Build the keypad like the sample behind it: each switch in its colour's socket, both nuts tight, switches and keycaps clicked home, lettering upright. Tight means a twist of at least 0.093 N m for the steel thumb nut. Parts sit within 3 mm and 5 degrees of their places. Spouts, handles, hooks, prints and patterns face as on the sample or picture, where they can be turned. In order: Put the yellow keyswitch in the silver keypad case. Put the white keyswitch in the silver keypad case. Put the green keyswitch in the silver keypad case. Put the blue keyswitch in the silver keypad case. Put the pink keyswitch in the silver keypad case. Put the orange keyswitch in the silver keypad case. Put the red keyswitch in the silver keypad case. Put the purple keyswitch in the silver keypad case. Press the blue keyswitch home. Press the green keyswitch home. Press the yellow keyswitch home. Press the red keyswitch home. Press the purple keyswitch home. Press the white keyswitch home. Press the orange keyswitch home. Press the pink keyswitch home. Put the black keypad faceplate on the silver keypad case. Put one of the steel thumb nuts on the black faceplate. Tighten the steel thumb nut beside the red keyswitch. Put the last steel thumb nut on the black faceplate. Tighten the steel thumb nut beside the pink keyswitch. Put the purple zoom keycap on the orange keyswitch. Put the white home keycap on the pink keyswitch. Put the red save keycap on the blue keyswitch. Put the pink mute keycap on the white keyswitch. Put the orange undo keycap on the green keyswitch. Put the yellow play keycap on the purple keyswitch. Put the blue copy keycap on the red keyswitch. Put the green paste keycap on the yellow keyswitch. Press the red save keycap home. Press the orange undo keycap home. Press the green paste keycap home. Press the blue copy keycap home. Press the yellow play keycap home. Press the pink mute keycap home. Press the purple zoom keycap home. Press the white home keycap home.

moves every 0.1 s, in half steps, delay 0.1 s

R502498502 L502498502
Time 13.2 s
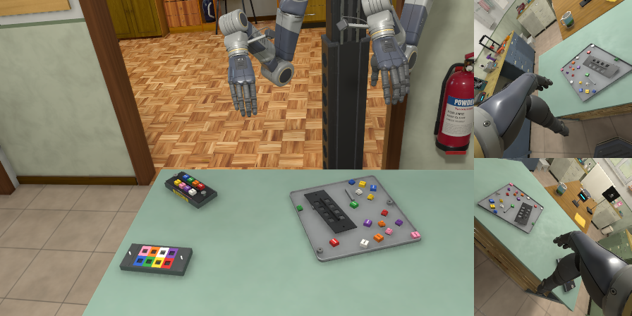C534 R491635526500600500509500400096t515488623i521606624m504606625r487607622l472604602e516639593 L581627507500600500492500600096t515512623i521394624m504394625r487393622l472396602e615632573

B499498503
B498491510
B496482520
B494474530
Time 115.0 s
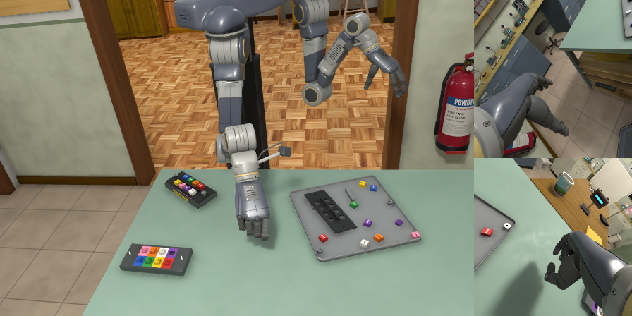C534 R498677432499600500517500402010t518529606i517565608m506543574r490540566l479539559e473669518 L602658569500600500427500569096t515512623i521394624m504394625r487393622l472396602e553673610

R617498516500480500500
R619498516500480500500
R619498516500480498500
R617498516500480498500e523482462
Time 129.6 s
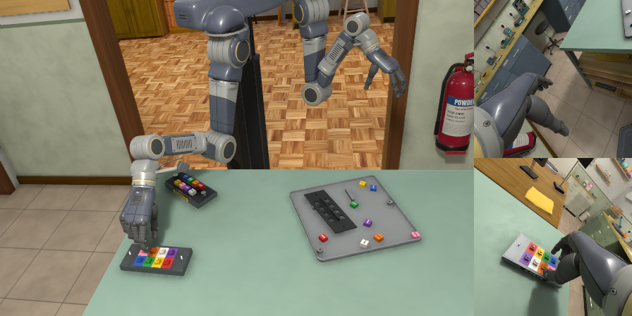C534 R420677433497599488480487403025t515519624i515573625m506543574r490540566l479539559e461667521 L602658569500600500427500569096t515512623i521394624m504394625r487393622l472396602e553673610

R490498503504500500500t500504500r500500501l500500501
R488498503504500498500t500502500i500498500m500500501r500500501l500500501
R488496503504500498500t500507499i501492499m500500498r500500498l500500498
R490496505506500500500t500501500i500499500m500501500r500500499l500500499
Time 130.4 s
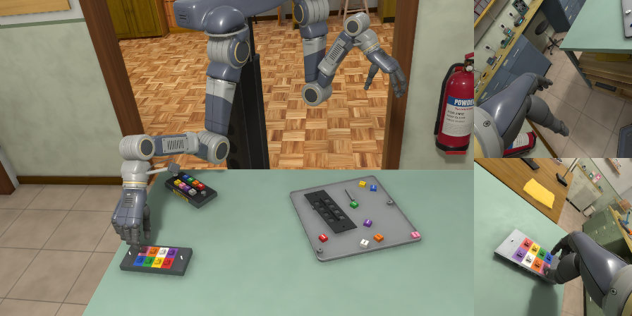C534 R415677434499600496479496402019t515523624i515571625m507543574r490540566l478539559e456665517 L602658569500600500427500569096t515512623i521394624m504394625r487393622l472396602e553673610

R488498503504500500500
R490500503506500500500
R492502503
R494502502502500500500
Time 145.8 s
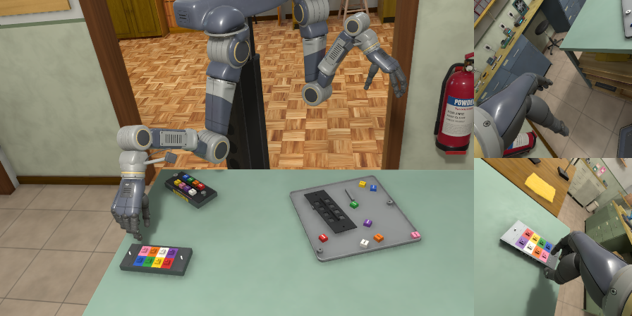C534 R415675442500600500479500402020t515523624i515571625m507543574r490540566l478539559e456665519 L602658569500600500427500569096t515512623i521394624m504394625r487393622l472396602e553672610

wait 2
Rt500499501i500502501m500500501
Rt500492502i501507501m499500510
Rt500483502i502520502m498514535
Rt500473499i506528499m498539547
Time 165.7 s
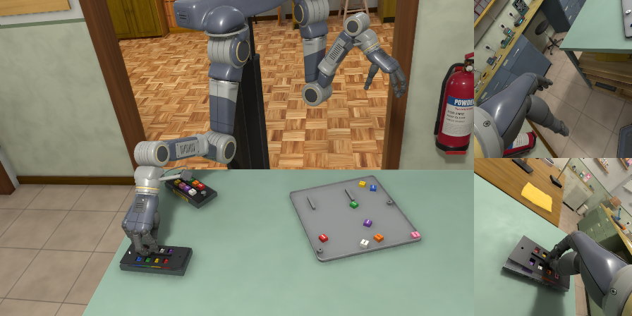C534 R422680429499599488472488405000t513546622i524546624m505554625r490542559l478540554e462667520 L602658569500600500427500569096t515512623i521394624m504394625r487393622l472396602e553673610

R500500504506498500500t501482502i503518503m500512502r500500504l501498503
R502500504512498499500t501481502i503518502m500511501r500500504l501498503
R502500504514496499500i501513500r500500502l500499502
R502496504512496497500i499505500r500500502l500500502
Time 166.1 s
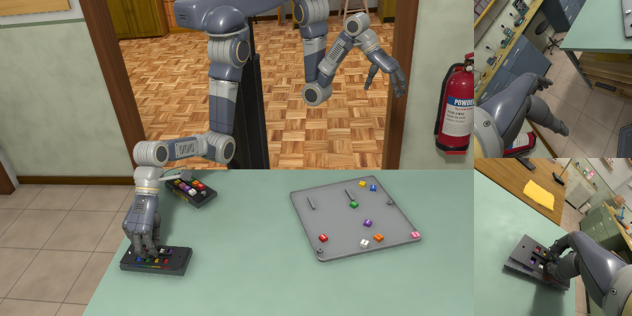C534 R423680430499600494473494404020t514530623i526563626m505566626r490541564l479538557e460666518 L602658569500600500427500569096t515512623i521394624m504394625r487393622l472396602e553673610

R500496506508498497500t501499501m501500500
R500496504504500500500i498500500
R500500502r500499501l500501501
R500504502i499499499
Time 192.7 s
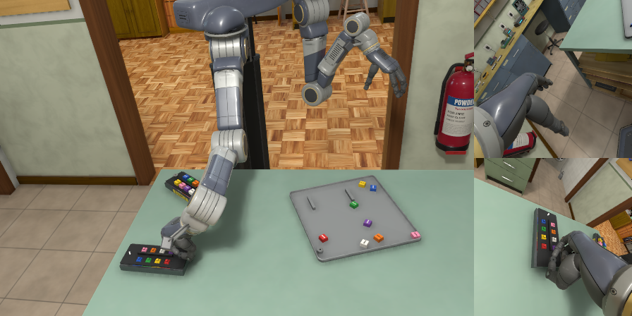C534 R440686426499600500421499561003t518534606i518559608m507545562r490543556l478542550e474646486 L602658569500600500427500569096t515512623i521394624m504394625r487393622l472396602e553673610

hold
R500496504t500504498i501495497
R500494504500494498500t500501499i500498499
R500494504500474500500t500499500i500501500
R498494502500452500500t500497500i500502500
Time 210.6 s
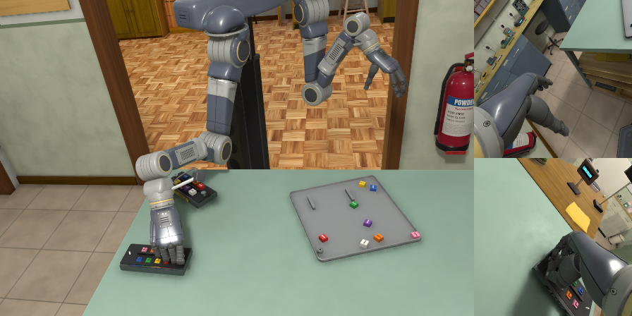C534 R439686426500600500519500402004t518533606i518560608m506543573r490540566l479540559e459665515 L602658569500600500427500569096t515512623i521394624m504394625r487393622l472396602e553673610

Ri501495497
Rt500504498i501494498m500500497r500500497
Rt501505498m501500497r500500497l501501498
R500498502498506500500m501500497l501501498
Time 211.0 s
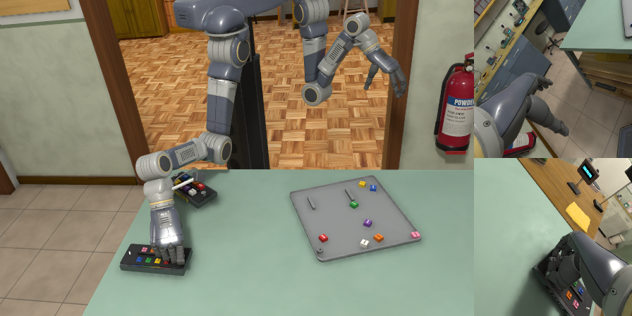C534 R439686426500600500519500402003t518534606i519559607m506543570r490540562l479540556e459665515 L602658569500600500427500569096t515512623i521394624m504394625r487393622l472396602e553672610

R500498504498514500500m500500497r500500497l501501498
R500500504500536500500m500500497r500501497l500500498
R500500504502566500500i501494497m500500497l500500498
R500500504500586500500
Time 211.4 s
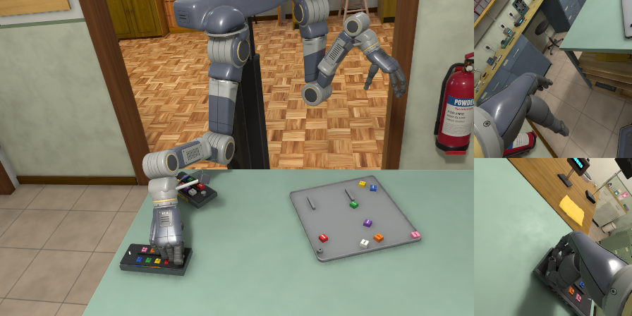C534 R439686426500600500490500401002t518534606i519559608m507543566r490541559l479541553e463667518 L602658569500600500427500569096t515512623i521394624m504394625r487393622l472396602e553672610

R500500504500596500500m500501498r500501498l500501498
R502500504500600500500
R502500504500602500500
R502500504500602500500m500501498r500501499e513482453
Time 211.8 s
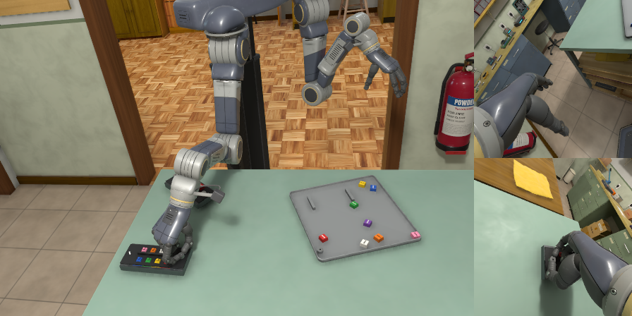C534 R439686426501600500425501434003t518534606i519559608m507544564r490542557l478542552e469667515 L602658569500600500427500569096t515512623i521394624m504394625r487393622l472396602e553673610

R502500504500602502500
R502500504502602502500
R502500502502602500500
R502500502500598500500
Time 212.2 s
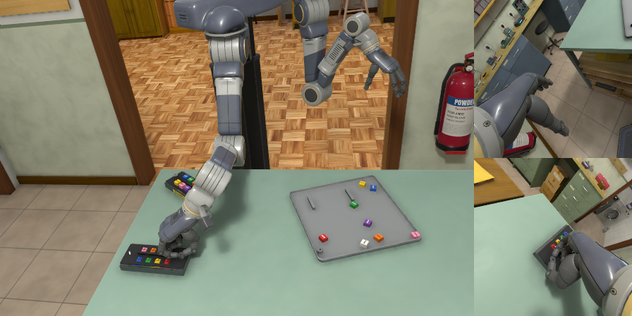C534 R440686427500600500400500506003t518534606i519559608m507545562r490542557l478542551e473659500 L602658569500600500427500569096t515512623i521394624m504394625r487393622l472396602e553673610

R502500502500594500500
R502500502500576500500
R502498502500546500500
R500498502500522500500
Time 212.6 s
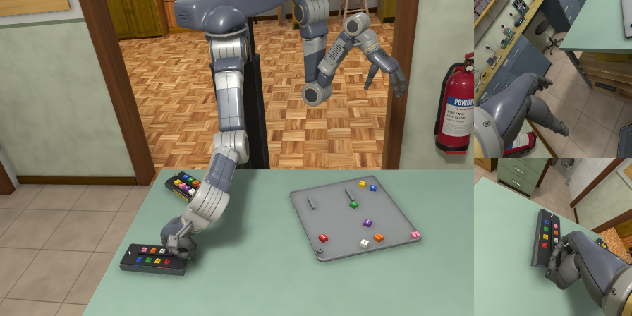C534 R440686427499600500419499558003t518534606i519559608m507545562r490542556l478542551e475647487 L602658569500600500427500569096t515512623i521394624m504394625r487393622l472396602e553673610

hold
hold
R500498502t500504498i500495498
R500496502500496500500t500501499i500498499
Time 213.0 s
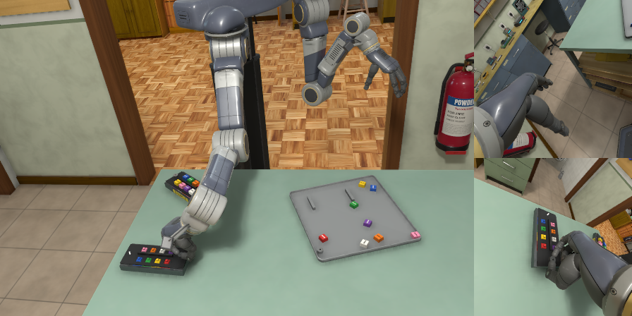C534 R440686427499600500421499561003t518534606i518559608m507545562r490542556l478542551e475646486 L602658569500600500427500569096t515512623i521394624m504394625r487393622l472396602e553673610

R500494502500478500500t500499500i500501500
R500492502498454500500t500497501i500502500
R500494500498428498500t500496501i500504500e488554555
R498498500500410500500t500497500
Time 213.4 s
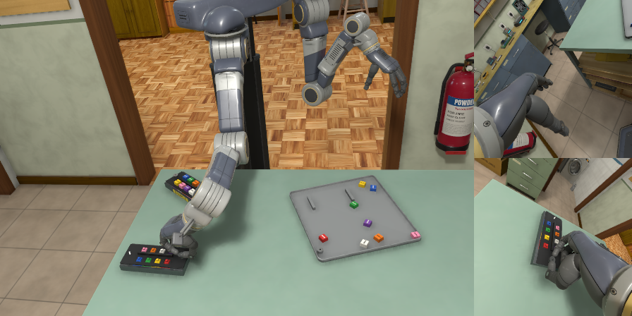C534 R440685426500600500405500531007t518531607i518561608m507545562r490542556l478542551e474654494 L602658569500600500427500569096t515512623i521394624m504394625r487393622l472396602e553673610

R498498502500402500500i500503500m500499503r500499502l500499501
R498498502500400500500m500499506r500499504l500498504
R498498502500400500500r500499503l500499503
R500498502500400500500m500500506r500499506l501498503
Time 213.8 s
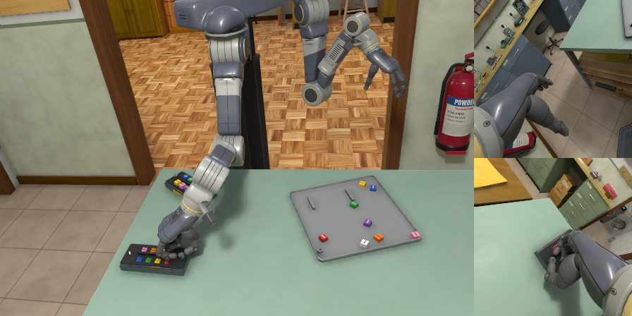C534 R440685426500600500410500457009t518530606i518564608m507544567r490541560l478540554e470665510 L602658569500600500427500569096t515512623i521394624m504394625r487393622l472396602e553673610

R498498502500398500500m500500506l501499504
R498498502500398500500m500500505r500499505e474512536
R498498500498400500500r500500502
R498500500498402500500m500500502r500500502l500500502
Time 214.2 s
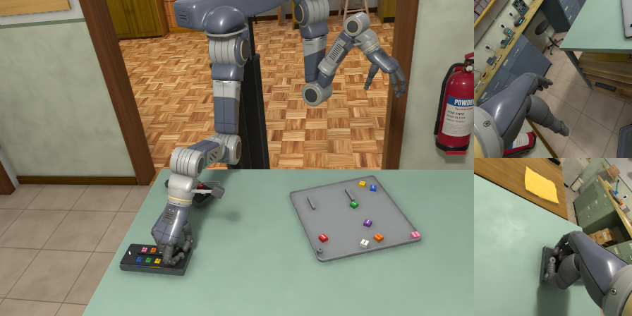C534 R440685426500600500466500406009t518530606i518564608m507544573r490540565l479539558e465667518 L602658569500600500427500569096t515512623i521394624m504394625r487393622l472396602e553673610

R496500502500414500500i499501500
R496502502500430498500
R498504502500458498500
R500504502500482500500
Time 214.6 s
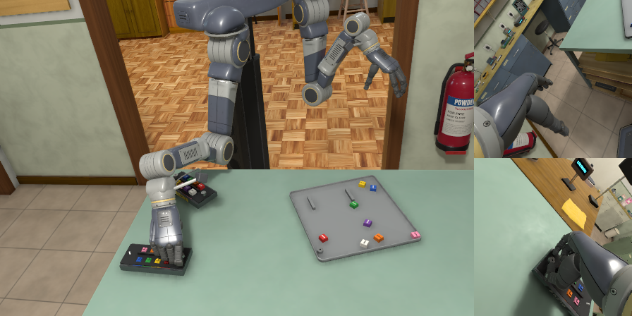C534 R439686425500600500517500401010t518530606i517565608m507544574r490540566l479539560e460665515 L602658569500600500427500569096t515512623i521394624m504394625r487393622l472396602e553673610

hold
hold
hold
Rt500504501i501495500
hold
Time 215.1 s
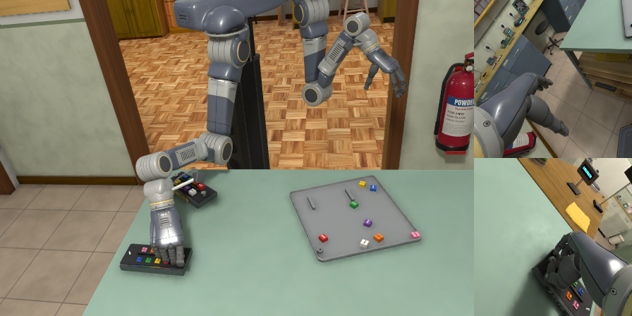C534 R439686425500600500519500402009t518530606i518564608m507544574r490540566l479539560e459665515 L602658569500600500427500569096t515512623i521394624m504394625r487393622l472396602e553673610

Rt500504500i501495500
Rt500498500i501495500
Ri500495500
Rt500499499i500499499
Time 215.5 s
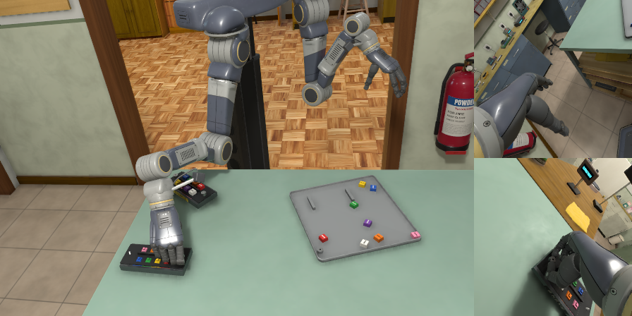C534 R439686425500600500519500402005t518531607i519558609m507544574r490540566l479539560e459665515 L602658569500600500427500569096t515512623i521394624m504394625r487393622l472396602e553673610

Rt500502499i500498498m500500499r500500499l500500499
Rt500505498i501496497m500500497r500500497l501500497
R500498504500502500500t500506498i501495497
R500498504500510500500m500500497r500500497l501501497
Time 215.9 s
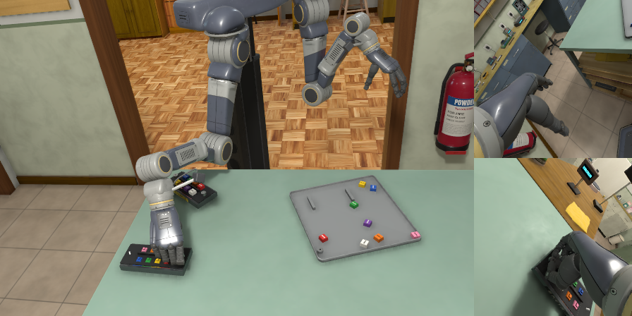C534 R439686425500600500518500402003t518533606i519558607m507544572r490540564l479539557e459665515 L602658569500600500427500569096t515512623i521394624m504394625r487393622l472396602e553673610

R500498504500522500500t500506497i501493497m500500497r500500497l501501497
R500498504500550500500m500500497
R498500504500578500500m500500497r500500497l500500498
R500500506500594500500i501493497m500500497r500500497l500500498
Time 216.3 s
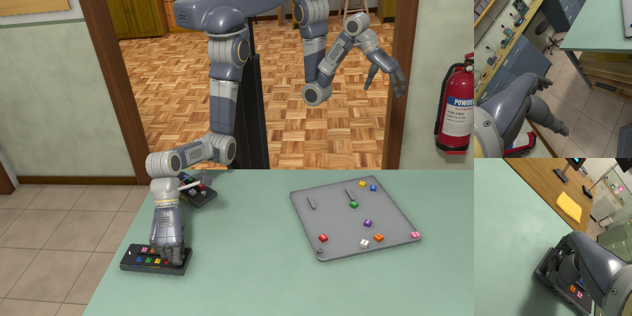C534 R439686426500600500482500402003t517533606i518558608m507544569r491540561l479540554e464667518 L602658569500600500427500569096t515512623i521394624m504394625r487393622l472396602e553673610

R500500506500600500500
R500500506500600500500m500500497r499501497l500501498e517494481
R500500506500600500500
R500500506500602502500m500500497
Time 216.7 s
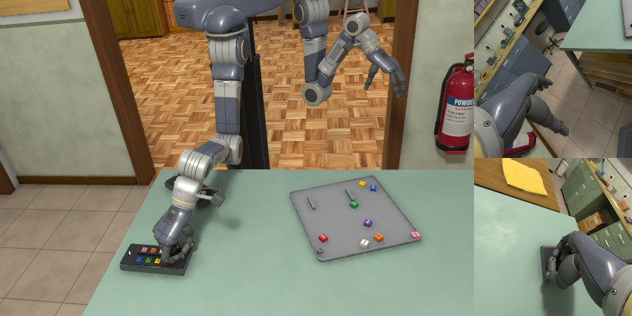C534 R439686426501600500419500442003t518533606i518558608m507544565r490541557l479540552e469666514 L602658569500600500427500569096t515512623i521394624m504394625r487393622l472396602e553673610

R502500504500602500500
R502500504500602500500m500501498r500501499l500501499
R502500504500600500500
R502498504500596500500
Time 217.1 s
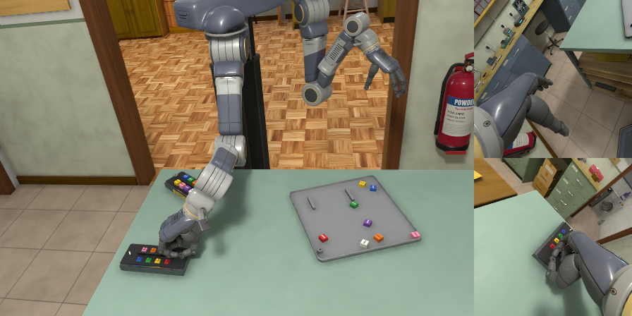C534 R440686427500600500403500525003t518533606i518558608m507545563r490542556l478542551e474657498 L602658569500600500427500569096t515512623i521394624m504394625r487393622l472396602e553673610

R502498504500588500500
R502498504500562500500
R500498504500534500500
R500498504500514498500t500504498i501494497r500501499
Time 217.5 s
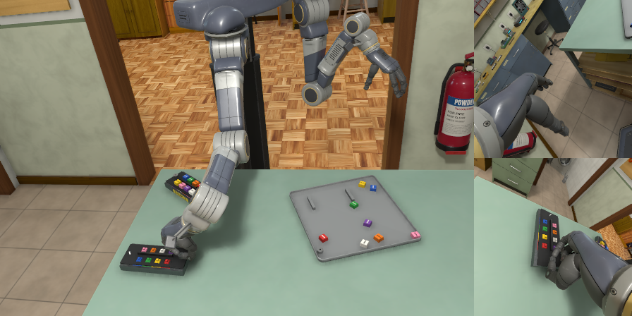C534 R440686427499600500421499561003t518533606i518558608m507545563r490542556l478542551e475647487 L602658569500600500427500569096t515512623i521394624m504394625r487393622l472396602e553673610

Ri501493497
Rt500505497i501493496
hold
Rt500504498i501495497
R500498502t500501499i500498499
R500496502498494500500t500499500i500501500
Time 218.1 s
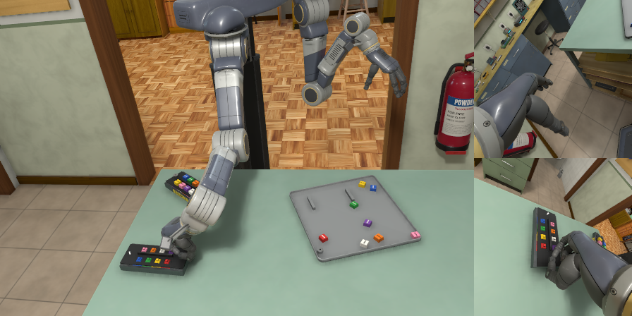C534 R440686427500600501421500562003t518533607i518558608m507545563r490543556l478542551e475646486 L602658569500600500427500569096t515512623i521394624m504394625r487393622l472396602e553673610

R500494502498474500500t500497500i500502500
R500494502500452500500t500495502i500504500
R498496500500430500500t500495501i500504500e486552555
R498498500498410500500t500499500i499505500m500500502r500499502l500499501
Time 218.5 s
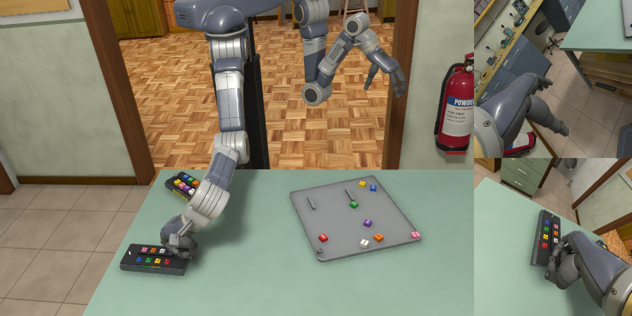C534 R440685427500600500408500539008t518530607i518561608m507545563r490543556l478542551e474654494 L602658569500600500427500568096t515512623i521394624m504394625r487393622l472396602e553673610

R498500502498400500500m500499506
R498498502500400500500m500498507r500498506l500499504
R500498500500400500500m500499507r500499504l500499504
R500498500500400500500i500500499m499500506l501499506
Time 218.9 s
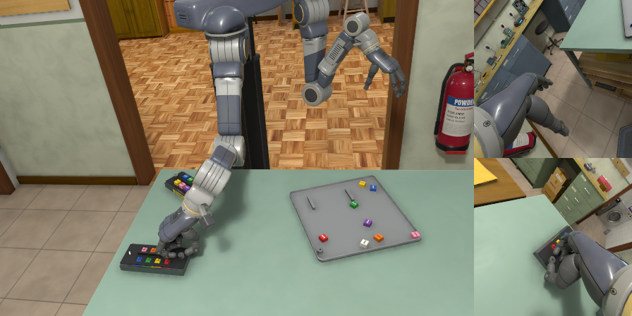C534 R440686426500600500406500465010t518529607i517565608m507543569r490541560l478540553e470665510 L602658569500600500427500569096t515512623i521394624m504394625r487393622l472396602e553673610

R498498502500400500500r500498503
R498498502498400500500r500498503l500500503
R498498500498400500500m500500501r500499503l500500502e469502520
R498498500500400500500i500499500
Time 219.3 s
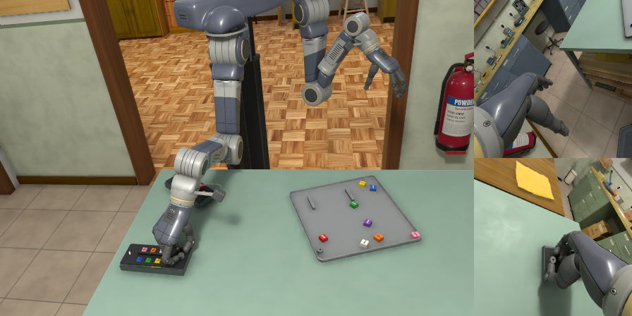C534 R440686426500600500465500406010t518529607i517565607m506543573r490539564l478540558e466668518 L602658569500600500427500569096t515512623i521394624m504394625r487393622l472396602e553673610

R496500500500412500500r500501501
R496504502500430498500r500501501
R498506502500458498500r500501501
R500504502500482500500
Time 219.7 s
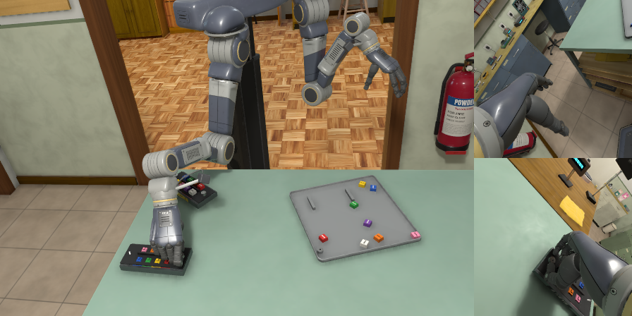C534 R439686426500600500515500401010t518529607i518565608m506543574r490540565l478539559e459665516 L602658569500600500427500569096t515512623i521394624m504394625r487393622l472396602e553673610

hold
hold
hold
Rt500505499i501495500
hold
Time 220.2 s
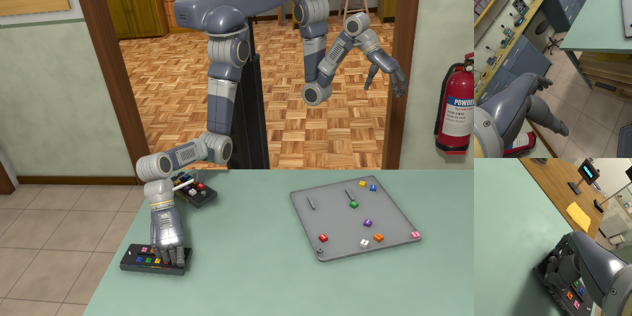C534 R439687426500600500519500402008t518530607i518564608m506543574r490540566l478539559e459665515 L602658569500600500427500569096t515512623i521394624m504394625r487393622l472396602e553673610

hold
Rt499497500i500495500
Ri500498500
Rt500504497i501494497m500500499r500500499l501500499
Rt501512494i502489493m500500497r500500497l501500497
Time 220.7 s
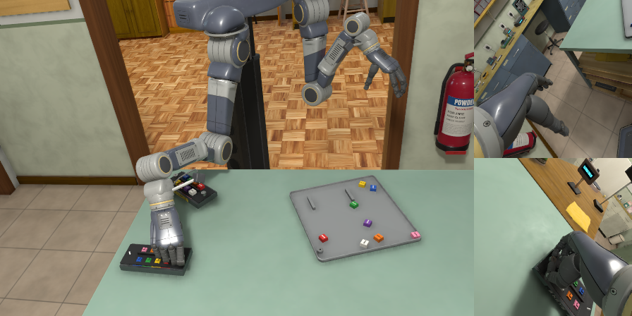C534 R439687426500600500519500402006t517530606i518559608m506543574r490540566l478539559e459665515 L602658569500600500427500569096t515512623i521394624m504394625r487393622l472396602e553673610

Rt502517492i503485490
Rm500500497r500500497
Rt502517492i503484491m500500497r500500497l500500498
R500498504498504500500i503484490m500500497l500500498
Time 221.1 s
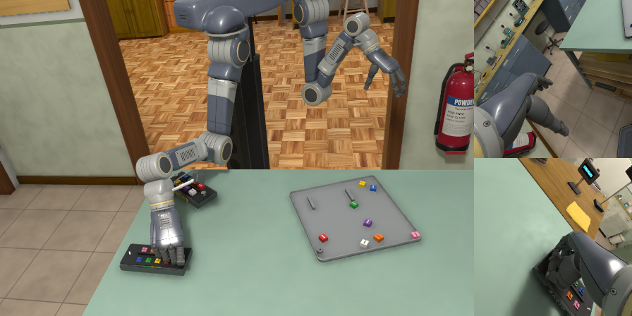C534 R439687426500600501519501402003t517533606i519558608m506543570r490540562l479539556e459665515 L602658569500600500427500569096t515512623i521394624m504394625r487393622l472396602e553673610

R500498504498510500500m500500497r500500497l500501498
R500500504500526500500i503483489m500500497r500500497l500501498
R500500504500546500500
R500500504500560500500t503517490m500500497r500501498l500501498
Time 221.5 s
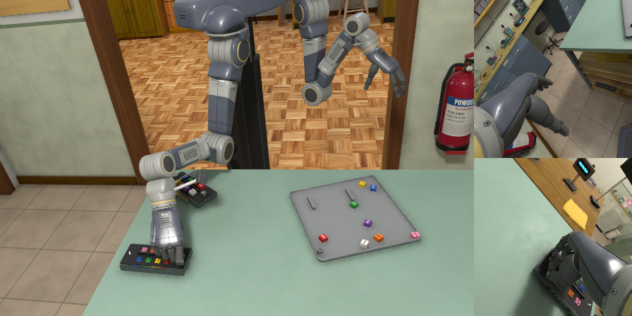C534 R439687426500600500504500400002t517534606i518559608m506543566r490540559l479540554e462666517 L602658569500600500427500568096t515512623i521394624m504394625r487393622l472396602e553673610

R500500504500568500500
R500500504500570500500
R500500504500572500500i504482488m500501499r499501499l500501498
R500500504500572500500
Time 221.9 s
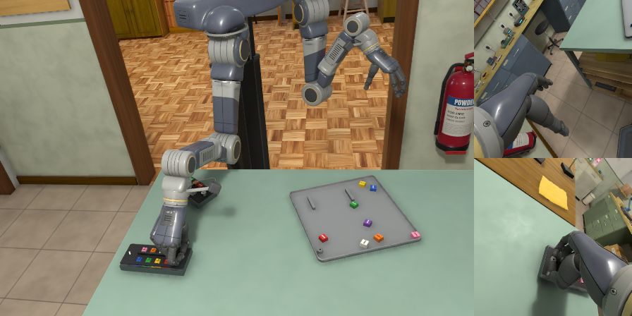C534 R439687426500600500454500411002t517534606i518559608m506543564r491541557l478541552e468668518 L602658569500600500427500569096t515512623i521394624m504394625r487393622l472396602e553673610

R500500504500570500500
R500500504500568500500m500501499r500502499e506490472
R502500504500566500500
R502500504500554500500
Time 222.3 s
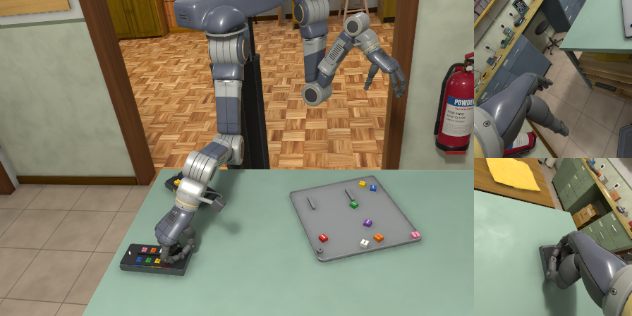C534 R439687426500600500415500447003t517534606i518559608m506545563r490542556l478542551e470666512 L602658569500600500427500569096t515512623i521394624m504394625r487393622l472396602e553673610

R500500502500534500500
R500500502500516500500
hold
hold
